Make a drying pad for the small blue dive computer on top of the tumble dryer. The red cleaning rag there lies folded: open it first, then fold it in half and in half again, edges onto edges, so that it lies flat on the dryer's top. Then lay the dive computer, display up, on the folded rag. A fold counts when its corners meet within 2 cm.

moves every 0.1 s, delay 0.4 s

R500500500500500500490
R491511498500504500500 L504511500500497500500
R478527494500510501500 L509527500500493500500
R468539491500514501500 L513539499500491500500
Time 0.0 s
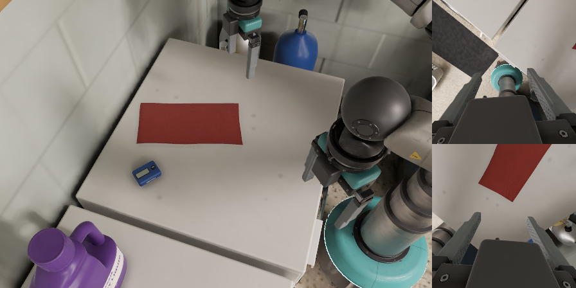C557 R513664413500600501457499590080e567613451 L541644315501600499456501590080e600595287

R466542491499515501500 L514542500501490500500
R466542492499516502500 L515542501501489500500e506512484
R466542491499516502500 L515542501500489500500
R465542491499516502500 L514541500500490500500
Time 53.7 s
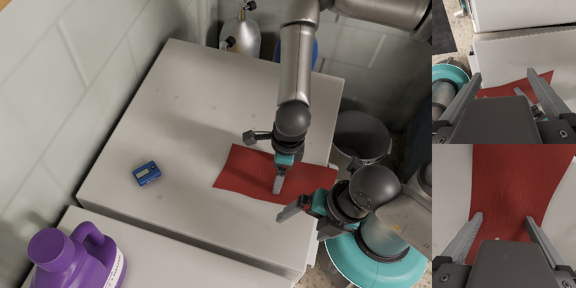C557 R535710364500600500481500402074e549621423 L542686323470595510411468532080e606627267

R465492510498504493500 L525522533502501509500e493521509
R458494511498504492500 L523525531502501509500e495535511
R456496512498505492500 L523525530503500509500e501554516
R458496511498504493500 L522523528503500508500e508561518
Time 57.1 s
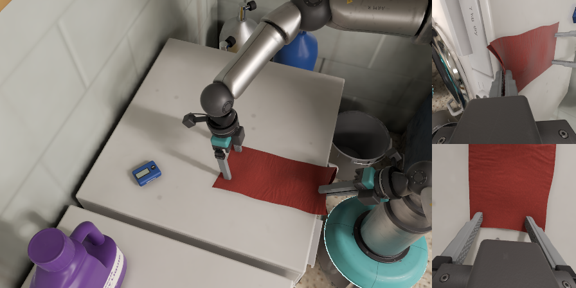C557 R508712374516598494465500406075e547629417 L561711351436574524432432528003e619667272

L495495501497499492500
L486481504495499487500
L479468507494500486500
L480466507494500487500e462467519
L479468507495500487500e466466520
L477470507495500486500
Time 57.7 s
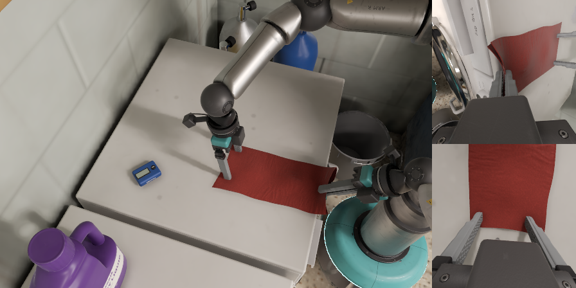C557 R508712374516599494465500406075e547629417 L560709351441578521428438529003e617666273

L475474508494500484500
L473479509494500483500
L473483509494500483500
L473486508495500483500
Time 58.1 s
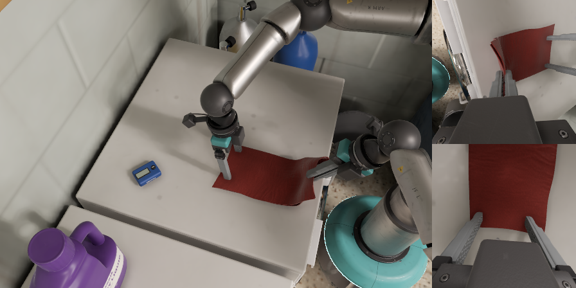C557 R508712374516598494465500406075e547629417 L549693354460591513416458534003e597649284

L473492508497500486500
L472498508498500490500
L472506507500500495500
L473515507502500500500
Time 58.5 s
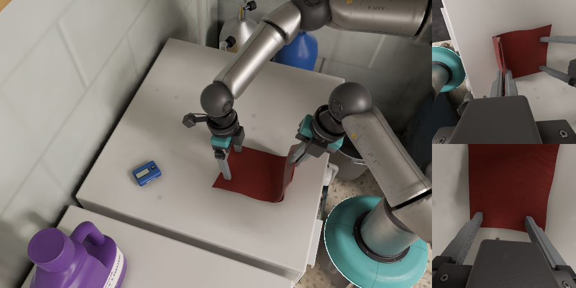C557 R508712374516598494465500406075e547629417 L538685358485599505408484537003e587638302

L474523506504499504500
L477525505504499507500
R499501501 L481524505504499507500
R497496504 L484521504504500507500
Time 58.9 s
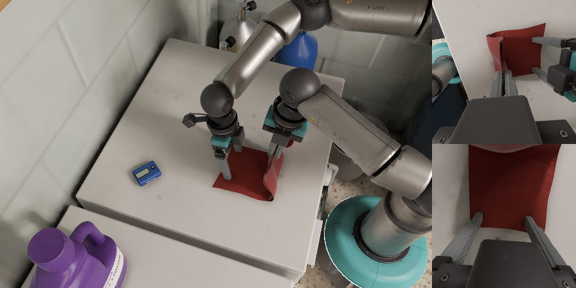C557 R508712374516598494465500406075e547629417 L529686362495600504407493537003e584634316

R495489512 L488516503503500505500
R496480521 L493508501502500503500
R500477532e509484527 L497504501
R506479541 L499502501500500502500
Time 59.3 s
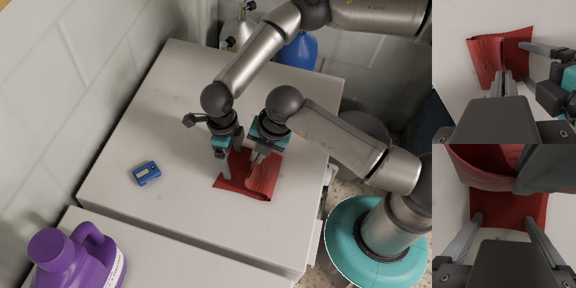C557 R508711375517598494465501406074e547628417 L519697364485598511408482536003e585639322

R510483546 L499502501
R512484547
R509487536 L499501500
R504493517
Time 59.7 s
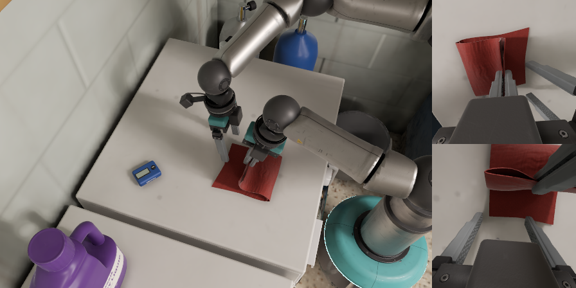C557 R508703387516598494465500406074e551623428 L517700365482598513409479536003e585641322

hold
hold
hold
L498501501500500501527
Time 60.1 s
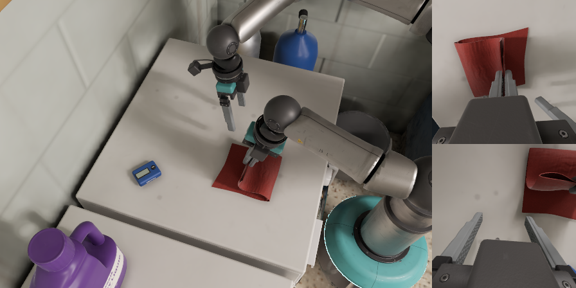C557 R512698402516598494465500406074e557622440 L517700365481597512409478536003e585641322

L495502501501500502500
L487504504503500505500
L480506507506499510500
L476508508506499513500
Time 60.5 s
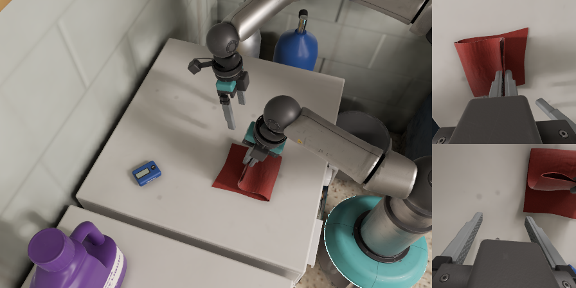C557 R512698402517598494465500406074e557622440 L517700365481597513409478536004e585641322

L474508507505499514500
L474507507503499516500
L476503505501499516500
R501500500 L486489491499499507500
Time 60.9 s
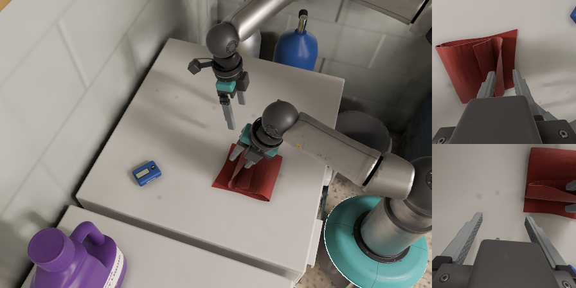C557 R512698402517598494465500406074e557622440 L511702367471594518412467534030e586643323

L498474476496499497500e494480488
L508469465494500490500
L516472461494500486500
L522478459494500484500
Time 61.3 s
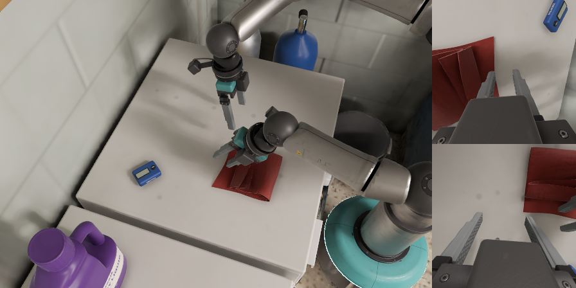C557 R512698402517598494465500406074e557622440 L501704369452586520420448532030e587647323

L527484457494500484500
L529487456494500484500
L529487456494500484500
L529487456494501484500
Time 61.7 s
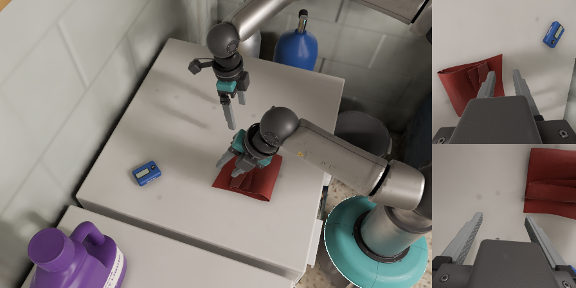C557 R512698402517598494465500406074e557622440 L504692354466593513413463534030e585638317

L527488459494500485500
L517493474496500490500
L506498491
hold
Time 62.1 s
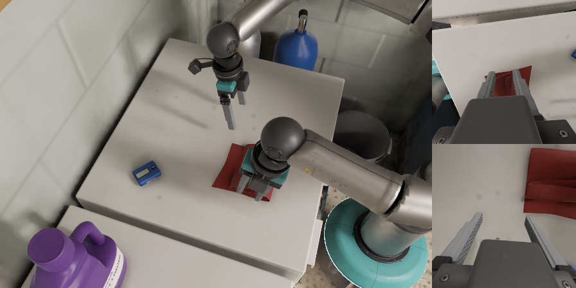C557 R512698402517598494465500406074e557622440 L518685333491600504408490537030e586632306

hold
R509500482501500503495
R518499463502500505500
R523498454502499506500e494492489
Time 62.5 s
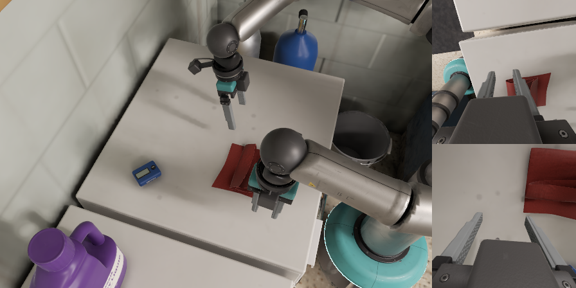C557 R512698402517598494465500406074e557622440 L522683327500600500407500537030e586631304

R523499454502500506500e493491486 L500500499
R523500455502500506500e491491481
R523500456502500505500
R521504460502500504500
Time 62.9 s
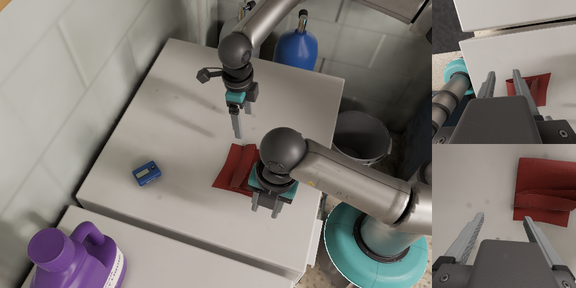C557 R517697391512599496465500406069e557621440 L522683327500600500407500537030e586631305

R517511467501500504500
R509519480
R503524492500500501500
R499523500
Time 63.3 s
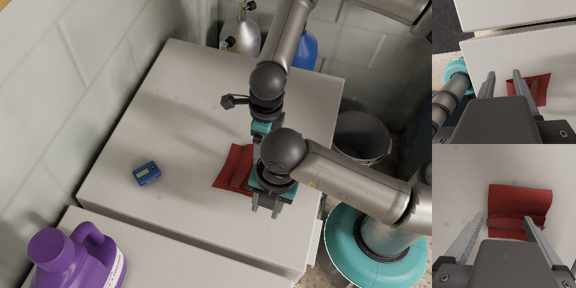C557 R527698370502600500466500406069e551617429 L522683326500600500407500537030e586631304

R497517501
R497513501
R498510501
R499507501
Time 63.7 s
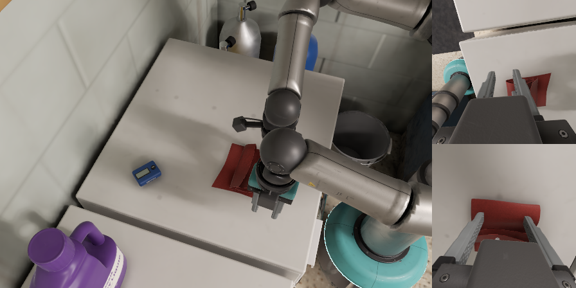C557 R529707365500600500466500406069e549621423 L522683326500600500407500537030e586631304

R499505502
R496503503
R493500504e499497496
R488500505 Le499496500
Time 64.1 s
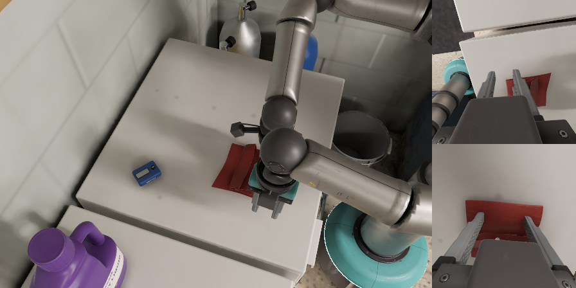C557 R528710365500600499466499406069e549622423 L522683327500600500407500537030e586631304

R485500506
R484500507
R484499507
R484497506
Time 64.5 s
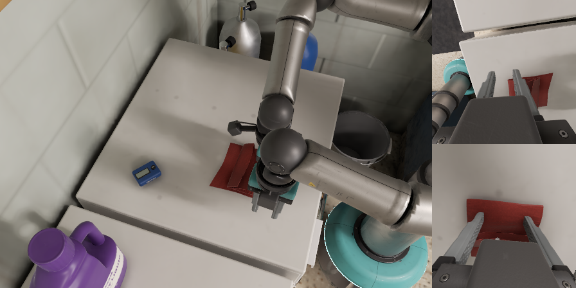C557 R526709366500600499466499406069e549622423 L522683327500600500407500537030e586631304

R484496505
R484497505
R484499506
R485501505
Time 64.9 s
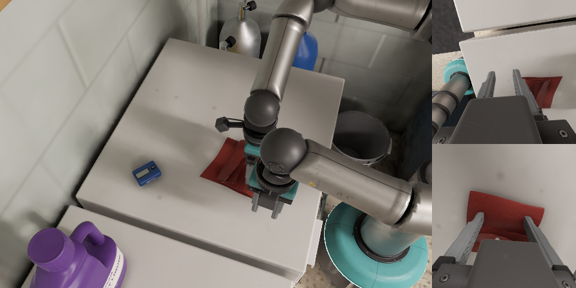C557 R520709368500600500466500406069e549622423 L522683326500600500407500537030e586630304

R486502505
R487504504
R488505504
R490506503
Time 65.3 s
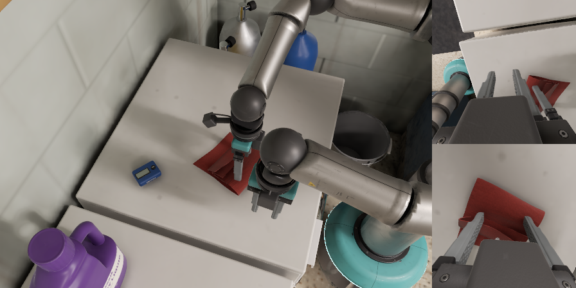C557 R512708371500600500466500406069e548623421 L522683326500600500407500537030e586630304

R493506503
R496503502
R498498502
R498491504
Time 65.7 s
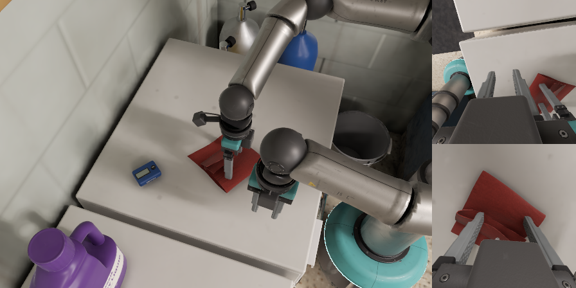C557 R508709373500600500466500406069e548624420 L522683326500600500407500537030e586630304

R498484507
R498475515
R498471523
R499481518
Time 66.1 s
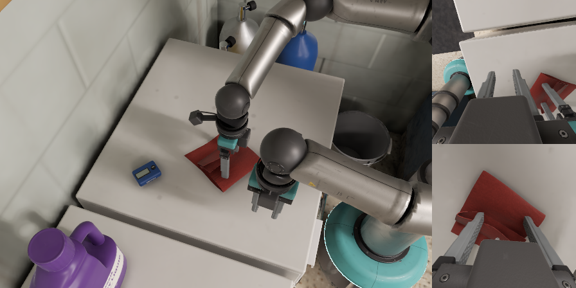C557 R506709373500600500466500406070e548625420 L522683326500600500407500537030e586630304

hold
R500499500500500500500
hold
R500500500500501500500 L499500502500500500470
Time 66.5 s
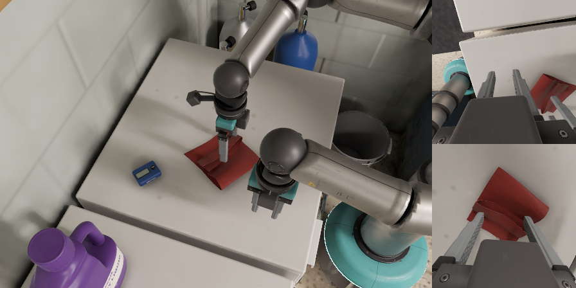C557 R505698381500600500466500406069e550620427 L522683327500600500407500537030e586630304

R500500498500504500500e499495496 L495503509504504504500
R500500497500508500500e499496496 L491506517509507508500
R500499496500510500500 L490507521511509510500
R500499496500510500500 L490507523510509511500
